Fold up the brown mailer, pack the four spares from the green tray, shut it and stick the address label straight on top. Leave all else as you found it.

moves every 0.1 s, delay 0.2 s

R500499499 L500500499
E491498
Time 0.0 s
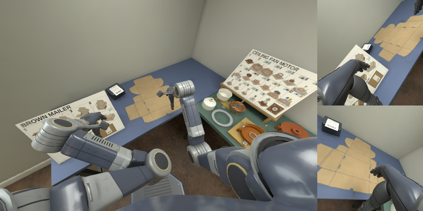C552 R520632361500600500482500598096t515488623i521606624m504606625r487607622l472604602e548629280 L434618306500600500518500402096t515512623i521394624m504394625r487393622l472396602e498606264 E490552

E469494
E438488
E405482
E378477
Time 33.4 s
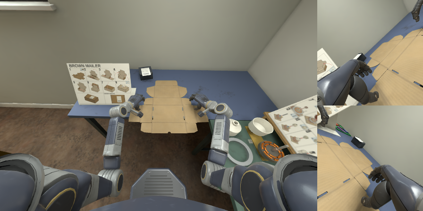C552 R564650370486592536464462585056t515511625i521582625m504582625r488583622l473585609e560632262 L471650369514592536467538414056t514489624i521418626m504418625r488417622l472415609e452634257 E500553

hold
hold
hold
hold
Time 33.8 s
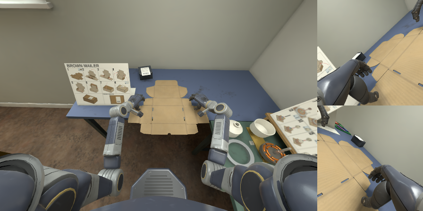C553 R564651368486593534464463586056t515511625i521582625m504582625r488583622l473585609e560632258 L470651367514593534467537413056t514489624i521418626m504418625r488417622l472415609e452633252 E500553

hold
hold
L501499498500501500500t501500500i500499500m500499500l500499500
R500499503502497501500 L507500495499504501500t501509500i500491500m500491500r500491500l500492499
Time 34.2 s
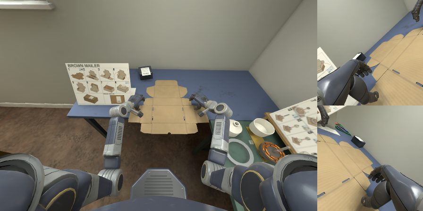C553 R564651368486593535464463586056t515511625i521582625m504582625r488583622l473585609e560632259 L470651367514593535467537413056t514489624i521418626m504418625r488417622l472415609e452633253 E500553

R500501508504493503500 L515502492497507503500t500517500i500483500m500482500r500485500l500485496
R501502513506489505500 L525503489495512504500t500520500i500479499m500478500r500481500l500483494
R502503517508486506500 L531504486494515505500t500515499
R502503519509485506500 L534504484494516506500r500492500
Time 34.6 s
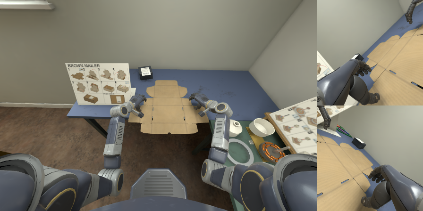C553 R564651371482591536461459583056t515511625i521582625m504582625r488583622l473585609e561632261 L474651366514594532461535415073t515497624i521409626m504409626r488409622l472407608e452633254 E500553

R503502518509485507500 L534505484494517506500r500495500
R502502517509485507500 L534504484493517506500r500497500
R502503517509485506500 L534504484493517506500
R502503515507488505500 L534504484493516506500
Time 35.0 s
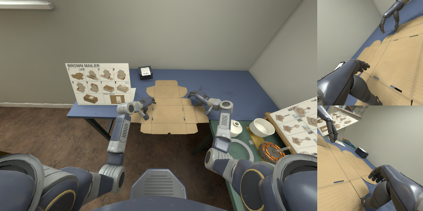C553 R564652378465584541449446567056t515511625i521582625m504582625r488583622l473585609e567627272 L488654359512597520439523424096t515512623i521394624m504394625r488394622l472398603e453633257 E500553

R502501511505491504500 L533505484494516505500
R500501505503495502500 L532505484494516505500
L529506486494514505500
L519509490497509503500
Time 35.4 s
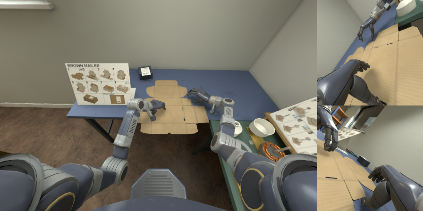C553 R565653385451576542443435550056t515511625i521582625m504582625r488583622l473585609e574617286 L502656351506600508421509440096t515512623i521394624m504394625r488393622l472397603e455631264 E500553

L508511494501505501500
L502509496508502500500
L500505496513500499500
R496499500 L498504495515500499500
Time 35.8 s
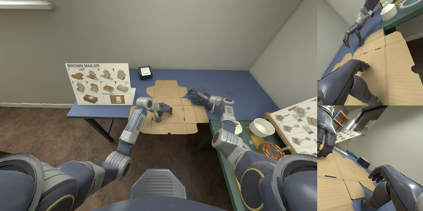C553 R564653386450575542443434549056t515511625i521582625m504582625r488583622l473585609e575616287 L511660347501600503412502452096t515512623i521394624m504394625r488393622l472397603e457630267 E500553

R493500501 L498504496513500499500
R490501503 L498505499505500500500
R489502504 L498505501496500500500t501497501
R492501503 L498506502489500499500
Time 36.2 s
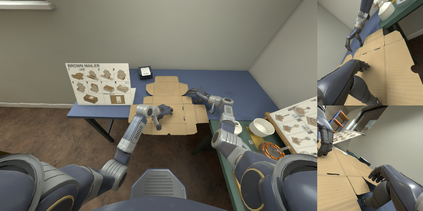C553 R563653386450575542443434549056t515511625i521582625m504582625r488583622l473585609e574616288 L512660347502598522412512454096t515514622i521394624m504394625r488393622l472397603e454632259 E500553

R496499501499500499500 L498507503484500499500
R494494501497500496500 L498508502486500500500t501496501
R489488502494499493500t501502500 L498508500491500500500t501495502
R481482501492499490500
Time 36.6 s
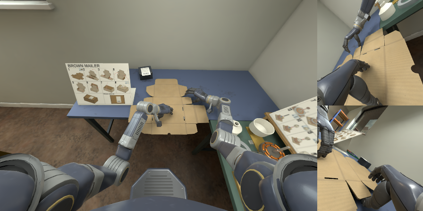C553 R560654388450576542442434549057t515510625i521582625m504582625r488583622l473585609e573616288 L512660347501599513412507453096t515514622i521394624m504394625r488393622l472397603e457630266 E500553

R473479501492499489500t501501500i500502500m500502500r500502500l500502500 L498508498t501494502
R465483501492498490500
R461488502492498490500t501499500i500502500m500502500r500502500l500503500
R460496502492498490500 Lt501494502m499500501
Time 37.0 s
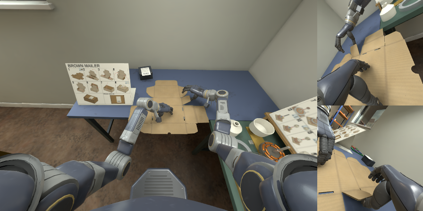C553 R553648388461586533434449554058t514510624i521583625m504583625r488584622l472585610e570618287 L512660348502600502412503453096t515514622i521394624m504394625r488393622l472397603e458629269 E500553

R462504502493498491500t502497500i500503500m500503500r500502500l500502500
R467511501494498493500r500502500
R472517501495499494500 Lt501494502
R478520501496499495500 Lm499500502
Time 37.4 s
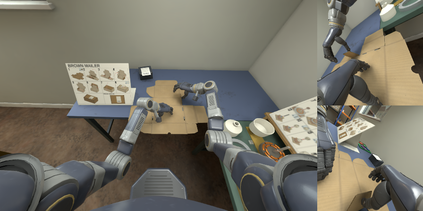C553 R537646389473594521425466557062t514508624i521585625m504585625r488586622l472588609e566617290 L512660348502600502412503453096t515513623i521394624m504393625r488393622l472397603e458629269 E500553

R483520501497499496500t502500500r500501500l500501500 Lt501494502
R490515500498499497500t502500500 Lt500493502
R496510500
Rt501501500
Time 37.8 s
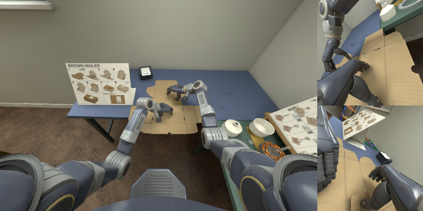C553 R528654389480597514422476558066t515506624i521587625m504587625r488587622l472589609e562615293 L512660348502600503412503453096t515513623i521394624m504393626r488393622l472397603e458629269 E500553

R502502499t500503500r500499500l500499500
R509492498501501502500i500499500m500499500l500501500 Lt501494502
R517480497502502504500t500503500r500498500l500499500 Lm499501500
R524472491503502505500t500506500i500497500m500498500l500501499 L499508499
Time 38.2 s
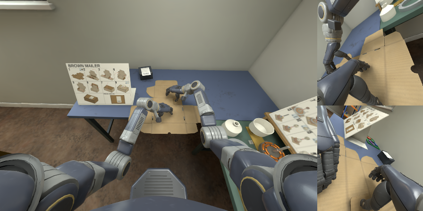C552 R527655389483598513421478557066t516506624i521587625m504587625r488588622l472588610e562615294 L512660348502600503412503453096t515512623i521394624m504393626r488393622l472397603e458629269 E500553

R528473484504503505500t499499500i500501500m500501500r500501500l500503499 L499506498
R528479480505507505500 L499498498498499501500
R526484479505512505500 L498490498499497500500
R523487477505515505500 L498487497500492500500
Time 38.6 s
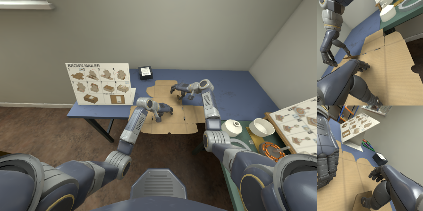C553 R536645385477596518425471559060t515510624i521585625m504586625r488586622l473585610e565618288 L512660348502600502412503453096t515512623i521394624m504393625r488393622l472397603e458629269 E500553

R522488475505516506500 L496490494500486500500t500502499m501500500
R519494468506514505500 L495495491500483500500t500505499
R516499460506511504500 L495498492500482500500
R513504454506509504500 L495499492500481500500t500503499
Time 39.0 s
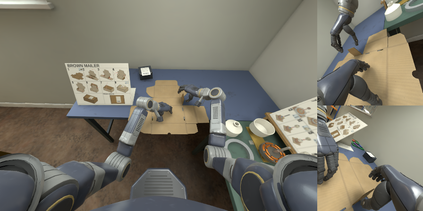C553 R546639376475592531441460570065t515507624i521587625m504587625r488588622l473588610e564627272 L511656346502600501418502443096t515507625i521394624m503394626r488393622l472397603e457630266 E500553

R512507450506507504500 L495499492500481500500
R511508448506506503500 L496500493500483500500
R511507448506506503500 L497500494500485500500
R512508448506506504500 L497500496500490500500
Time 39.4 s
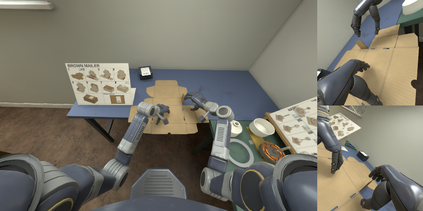C553 R553640357475587543455450574065t515507624i521587625m504587625r488588622l473588610e556634249 L509656343501600501437502422096t515512623i521394624m504394626r488393622l472397603e456632259 E500553

R511508450505505504500 L499499498500496500500
R509507458504504503500 L499500499
R506505469503504502500
R503503484502502501500
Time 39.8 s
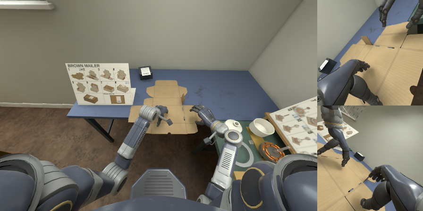C553 R558643336475581553465441573065t515507624i521587625m504587625r488588622l473588610e544631227 L508656342501600502450502414096t515512623i521394624m504394626r488393622l472397603e456633257 E500553

L500500499
R500501499
hold
hold
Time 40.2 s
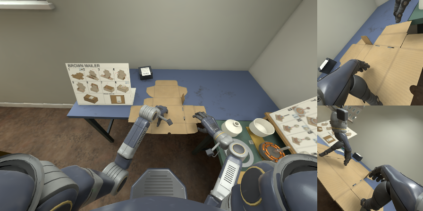C553 R560644328475579557468438572065t515507624i521587625m504587625r488588622l473588610e539629220 L508656342501600501450502414096t515512623i521394624m504394626r488393622l472397603e456633257 E500553

hold
R500500499
hold
R500500499
R500500499
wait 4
Re507500495
Re511499492
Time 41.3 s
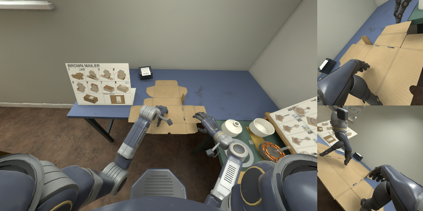C553 R560645327475579556468438572065t515507624i521587625m504587625r488588622l473588610e539629221 L508656342501600501450502414096t515512623i521394624m504394626r488393622l472397603e455633257 E500553

Re511499492
R500501498e508498492 L500500499
R501507496502504500500e501495487 L499504499
R501514493504508501500 L499508499
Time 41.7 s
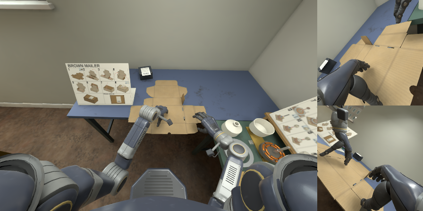C553 R560645327475579556468438572065t515507624i521587625m504587625r488588622l473588610e542628218 L508656342501600501450502414096t515512623i521394624m504394626r488393622l472397603e455633257 E500553

R502522489506512502500 L499512499
R503527489507514502500e486487479 L500513499
R502531497506512502500e491494491 L500509499
R500529506504508501500 L500508499m500499500
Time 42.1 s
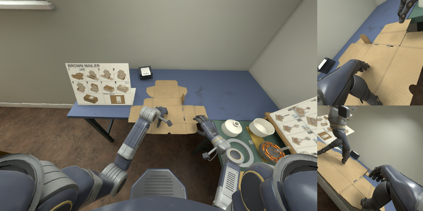C553 R561651325480575563477434572065t515507624i521587625m504587625r488588622l473588610e540625211 L508659342501600501450502414096t515512623i521394624m504394626r488393622l472397603e455633256 E500553

R499519510
R498506508500499500500
R496489504498493499500
R494477502496488498500 Lm500498501
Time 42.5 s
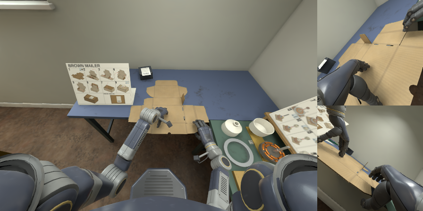C552 R562662327487571569487429570065t515507624i521587625m504587625r488588622l473588610e538624211 L508660342502600503450504414096t515513623i521394624m504395625r488393622l472397603e455633256 E500553

R491476501494485498500 Lm500497501
R488481502493483498500
R486484503493482497500 Lt500498500
R486485504493482496500t502503501r500497500l499499500
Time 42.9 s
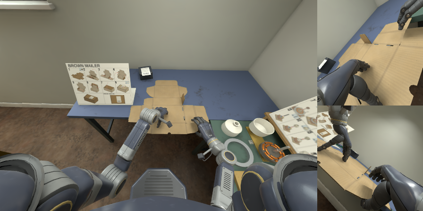C552 R559655328479575563475433570067t514505624i521587625m504587625r488588622l473588610e543626213 L508660343502600504450504414096t515513622i521394624m504395625r488393622l472397603e455633256 E500553

R485486506493483496500t502508501i500497500m500499500r500494500l499496500 Lt500497501m501496500
R484485509493483496500t501513500i500495500m500497500l499497499 L499507498
R483486511494482496500t501518499i500492500m500496500 Lt500499500
R482489512495482495500l500501498 Lt500501499m501496500
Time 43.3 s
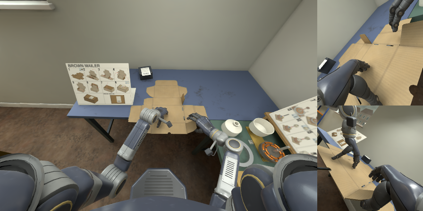C552 R553649329468582548453443567066t515506624i521587625m504587625r488585622l473584611e548631223 L508660343502600504450504414096t515513622i521394624m504395625r488393622l472397603e455633256 E500553

R480494512495482495500t500496500i500501500r500502500l500503499 Lt500502499
R478498511495483494500t500493500i500501500m500497500r500499500l500499500 Lt500504498
R476502509496483494500t499492500r500499500l500499500 Lt500503499
R475506506496483494500t500499500i500499500 Lm500497500
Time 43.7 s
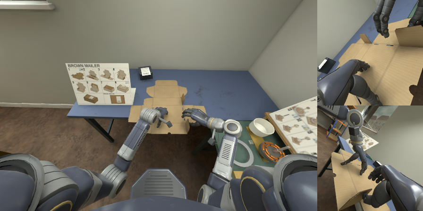C552 R546645332464587533435451558047t515519624i521579625m504584625r488582622l472584609e552634240 L508660342502600504450504414096t515513622i521394624m504394625r488393622l472397603e454633255 E500553

R476512503497483495500t500506500i500498500m500500499r500495500l500495500
R478517500498485497500t500511500i500496500m500500499
R482520498499487498500r500497500l500498500 Lm500498500
R486520498500489499500t501510499i500496499m500498500r500498500l500498500
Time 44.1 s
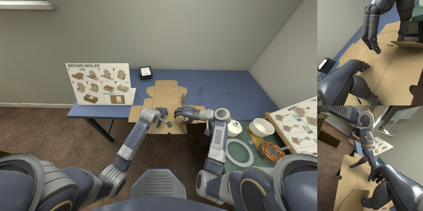C553 R535648335466592516416462539055t515511624i521581625m504581625r488580622l472582609e553634252 L508660342502600504450504414096t515514621i521394624m504393625r488393622l472397603e455633255 E500553

R491517498500492499500t501509499i500495499m500496500 Lm500498501
R496512498500495500500t501508499i500495500m500495501
Rt500508499i500495500m500495500 Lt500500501m500499501
R499502500500500499500t500507499i500496500m500496500 Lt500497502
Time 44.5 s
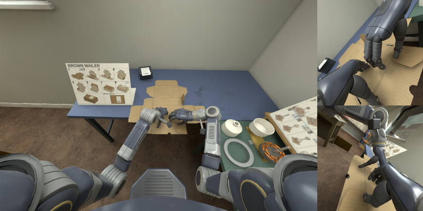C553 R529656334466593509410465525039t516523623i521575625m504579624r488576622l472578609e553633255 L508660342502600504450504414096t515515621i521394624m504393625r488393622l472397603e454633255 E500553

R503491502499503497500t500501500i500499500m500499500r500501500l500501500
R508478503498506495500t499492501i500504500m500502500l500502500 L499506499497500501500m500500501
R513469503498509494500t499480502i500513501m500510501r500508500l500508500 Lt500498501
R513469505498510494500t499480502i500513501r500508500 L499504499t500497501
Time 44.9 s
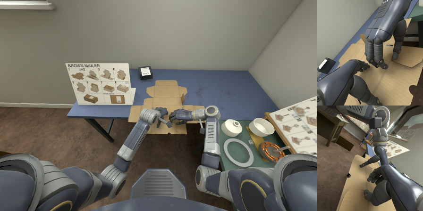C552 R529655334468594509409467525027t516530622i521570625m504574625r488576622l472578609e553633256 L508660342502600504450505414096t515514622i521394624m504392625r488393622l472397603e454633255 E500553

R504478512497510492500t500487501i500509500 L499497499
R494490519495510489500t500498500i500501500m500500499r500501500l501500500 L497489501499500500500t500494502i500503501m500505500r500504500l500501501
R484501525494509487500t500493500i500507500m500507500r500507500l501504500 L490483511503502497500t500491502i500508502m500504500
R479510526494508487500t500485500i500515500m500515500r500514500l501510498 L482482521507505494500t500483504i500513503m500506500r500507500l500504502
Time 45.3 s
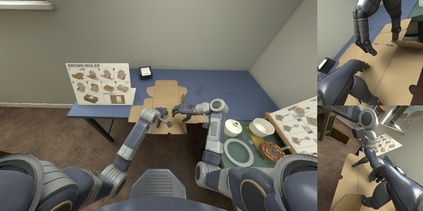C553 R534643337479597509411477539059t515510625i521584626m504584626r488584622l472585609e553632260 L508660342501600503450503414096t515513623i521394624m504392626r488393622l472397603e454633256 E500553

R483521518496505490500t500479498i500521498m500521500r500519500l500515495 L475487529510507491500t500497500i500504500m500502500r500502500l500501501
R491527509498502495500i500515498m500516499l500511495 L471491534513508489500t500499499i500502499m500508499r500504500l500505502
R497521502r500508500l499508496 L469493536514508489500t500503498m500509499r500504500l500502501
R500509500m500503500r500504500l499506497 L468494536514508489500t500497499i500503500m500507500r500508500l500505502
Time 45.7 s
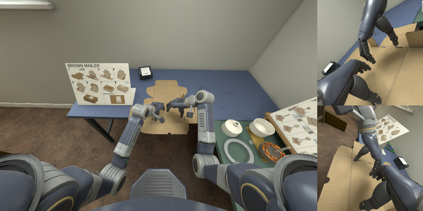C553 R528648347497600501413497550087t515496625i521598625m504598626r488598622l473595607e552630267 L502653350510599511445515418083t515500626i521405627m504398626r488399622l472400605e454633256 E500553

L468495535514509489500t500496500i500505500m500506501r500509500l500505502
R500500499 L468494535514509489500t500493500i500509500m500505500r500507500l500506502
L468494535514508488500i500509500m500505500r500504500l500505501
R500500499 L469495534514508489500t500493500i500504500m500505500r500504500l500503500e496487536
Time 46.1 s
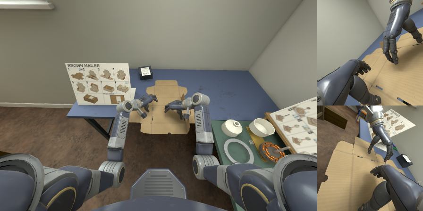C553 R527653348498600501413498550096t515488623i521606624m504606625r487606622l472603603e552630266 L489651367529592528440540431078t515500624i521407626m504407625r488407622l473408608e452632261 E500553

L474496528512507491500t500496500i500505500m500505500r500505500l499500499
L482496521509505493500t500496500m500505500l499498499
L490498511t500496500m500504500r500504500l499497498
L497498502502501499500t500495500i500502500m500501500l499498498
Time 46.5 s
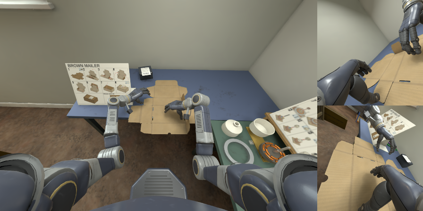C553 R527654347498600501413498550096t515488623i521606624m504606625r487607622l472604602e552631266 L476649382547579540441562448063t515493625i521415626m504413625r488413622l474417611e450627275 E500553

Lt500487499i500507499m500504499
Lt500498500i500501500m500501500
Lt500502500i500498500
hold
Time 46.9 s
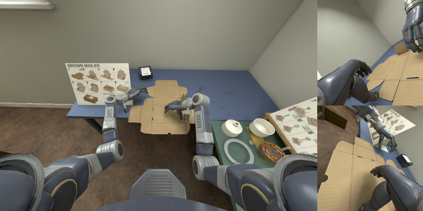C553 R527654347498600501413498550096t515488623i521606624m504606625r487607622l472604602e552631266 L474648385551575542442566452053t515486624i521420625m504417625r488417622l473416610e449625279 E500553

L501500499
R501499500 L501501499
hold
hold
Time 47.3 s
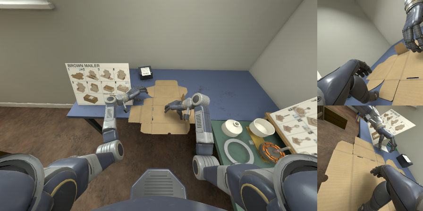C553 R527654347498600501413498550096t515488623i521606624m504606625r487607622l472604602e552631266 L474648385551575542442566452055t515488624i521418625m504418625r488417622l472415609e449625279 E500553

hold
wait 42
R499507497500501500500 L499507501500497500500
R498515496500502500500 L498515502500494500500
R498518496502502500500 L499514502500495500500
